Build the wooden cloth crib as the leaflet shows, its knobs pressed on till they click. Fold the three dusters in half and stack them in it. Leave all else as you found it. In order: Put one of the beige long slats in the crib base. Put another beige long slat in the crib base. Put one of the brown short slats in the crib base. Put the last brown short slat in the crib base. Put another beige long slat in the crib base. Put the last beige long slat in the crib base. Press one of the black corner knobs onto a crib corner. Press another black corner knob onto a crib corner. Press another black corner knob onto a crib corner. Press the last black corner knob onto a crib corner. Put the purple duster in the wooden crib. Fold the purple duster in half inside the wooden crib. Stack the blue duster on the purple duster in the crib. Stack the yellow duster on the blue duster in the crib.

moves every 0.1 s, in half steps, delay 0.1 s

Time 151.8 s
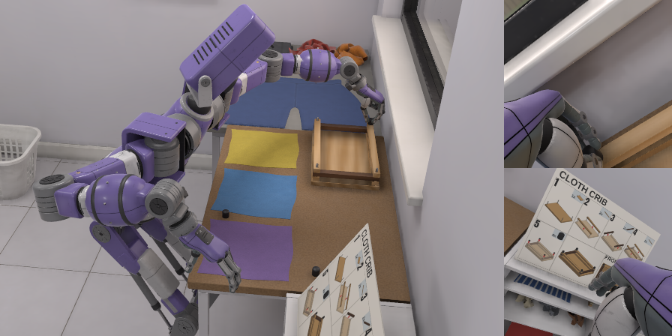C532 R484751535500600500594500466096t515488623i521606624m504606625r487607622e394720565 L621780785502600500400502505008t517466624i525446624m505441625r490457556e523727778

L503538503
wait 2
L501530501
L501524501
L503516503
L503510503
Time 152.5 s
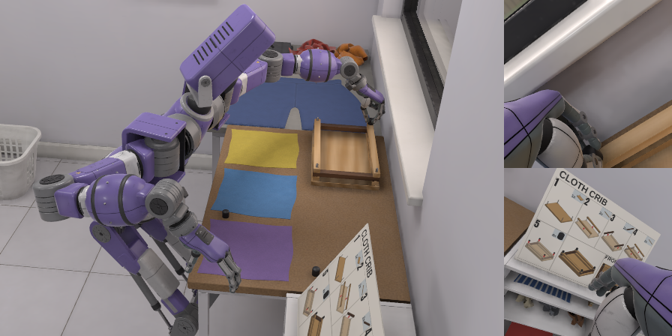C532 R485751535500600500594500466096t515488623i521606624m504606625r487607622e394721565 L621780785502600500400502505008t517466624i525446624m505441625r490457556e523727778

L503506503
L501502501
L501498501
L503496503
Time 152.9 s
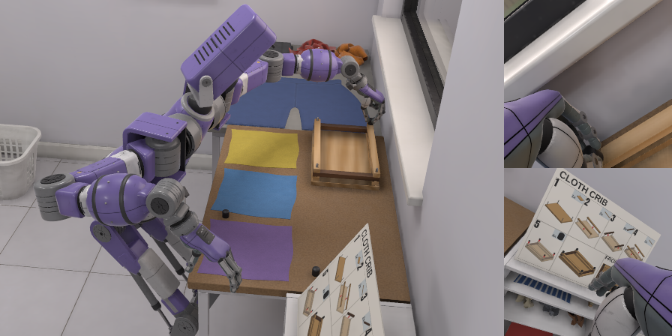C532 R485751536500600500594500466096t515488623i521606624m504606625r487607622e394721565 L621779785500600500400500506008t518466624i525446624m505441626r490457556e524727778

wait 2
L501496501
L501494501
L503492503
hold
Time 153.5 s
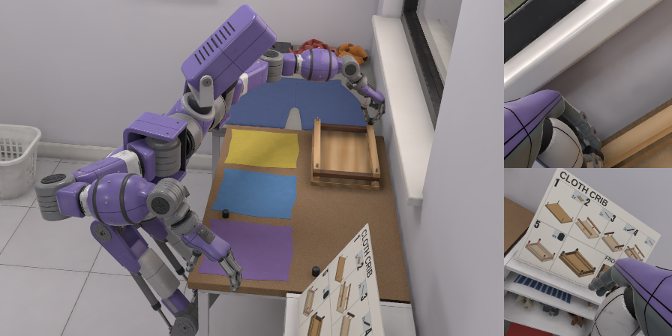C532 R485751536500600500594500466096t515488623i521606624m504606625r487607622e394721565 L621779785500600500400500506008t518466624i526446624m505440626r490457556e523727778

hold
L501492501
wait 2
L501496499
L500500500t502467485i495515493m500519490
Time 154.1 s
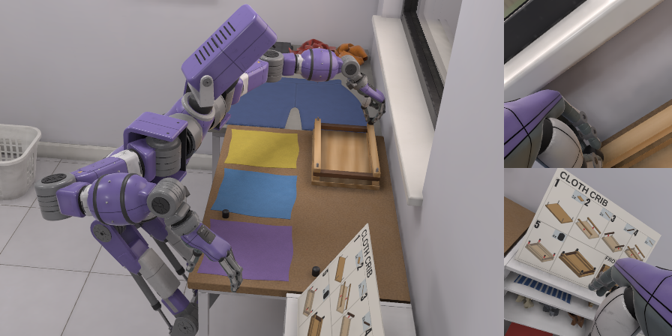C532 R485751536500600500594500466096t515488623i521606624m504606625r487607622e394721565 L621779786500600501400500506008t518466624i526446624m505440626r490457556e524727778

Lt500488496i498505498m500507497
Lt500501500i500499500m499500500
L500500497t500501500i499499500m499499500
Lt500501500i499498500m500498500
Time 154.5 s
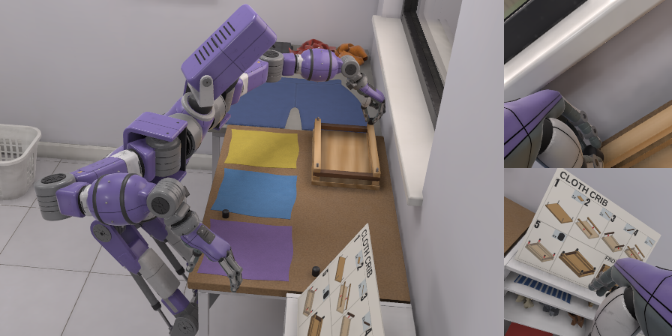C532 R485751536500600500594500466096t515488623i521606624m504606625r487607622e394720565 L621779786500600500400500505011t518468624i526444625m504439626r490457556e524727778

Lt500501500i500498500m501498500
Lt500504499i500493499m500495499r500501502
Lt498510499i499486500m501489499r500501505
Lt498508499i499488500m501491499r500501505
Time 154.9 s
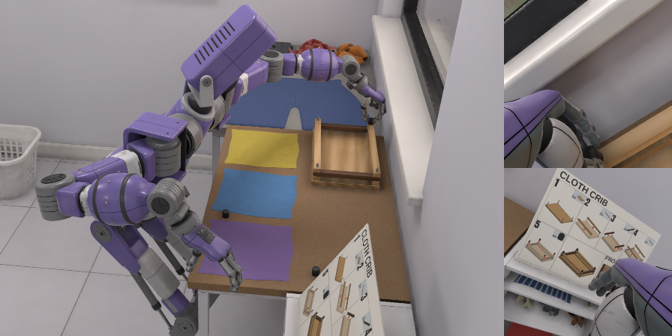C532 R485751536500600500594500466096t515488623i521606624m504606625r487607622e394720565 L621779786500600500400500506018t518471624i526440624m505435626r490458557e524727778

Lt498505501i498493501m501496500r500501506
Lr500501505
Lt499499501r500501504
Lr500501503
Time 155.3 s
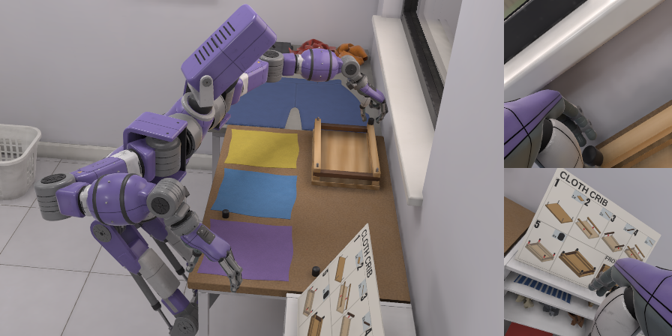C532 R485751536500600500594500466096t515488623i521606624m504606625r487607622e394720565 L621779786500600500400500506033t516478625i524430625m506429625r490459564e524727778

hold
Lr500500501
L500498500t500501500i500499500m500499500
L496488499
L490476493
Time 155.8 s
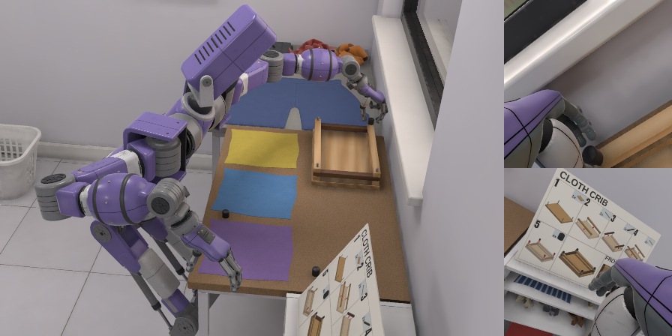C532 R485751536500600500594500466096t515488623i521606624m504606625r487607622e394720565 L621779785500600500400500506033t515477625i524430625m506429625r490460566e524727778

L474474478500502500500
L458478457500506500500
L448482433499510501500
L447484413499512501500
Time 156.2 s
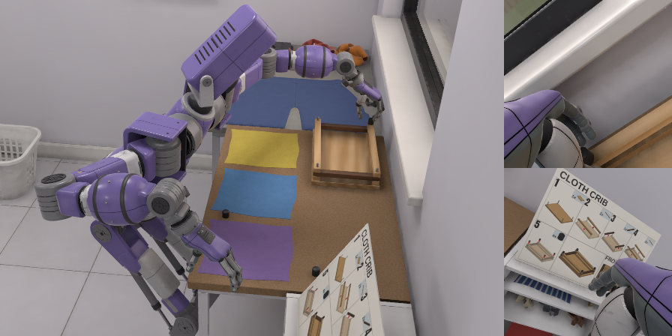C532 R485751536500600500594500466096t515488623i521606624m504606625r487607622e394720565 L615774779500600501400500508034t515478625i524429625m506428625r490460566e518725781

L454490398499514501500
L464494390499514501500
L469496387499516501500
L469496390500516500500
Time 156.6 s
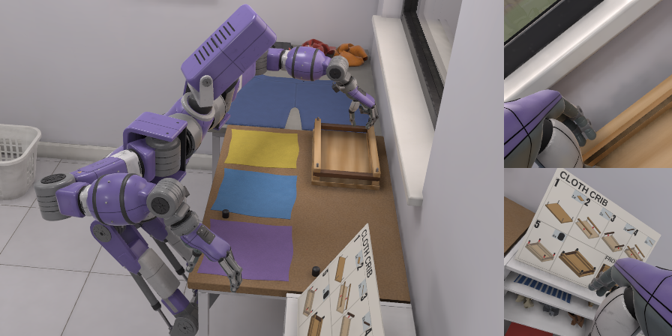C532 R485751536500600500594500466096t515488623i521606624m504606625r487607622e394720565 L606772759500600500402500517034t515478625i524429625m506428625r490460566e511723785

L468496389500514500500
L469496387499514501500
L471496389499514501500
L471496389499514501500
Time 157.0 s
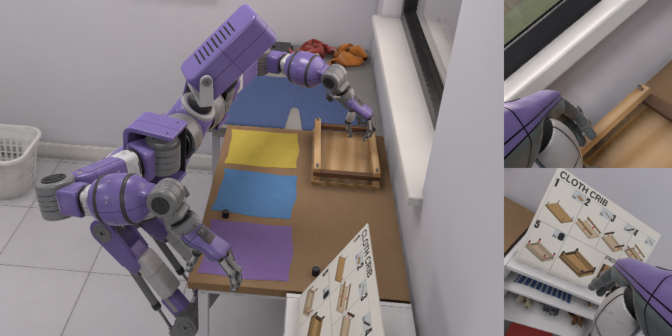C532 R485751536500600500594500466096t515488623i521606624m504606625r487607622e394720565 L600771736500600500404500528034t515478625i524429625m506428625r490460566e513724784

L469494387500516500500
Re501500501 L469496390500516500500e542502477
L469496390500514500500e549500472
L469496390499514501500e553498465
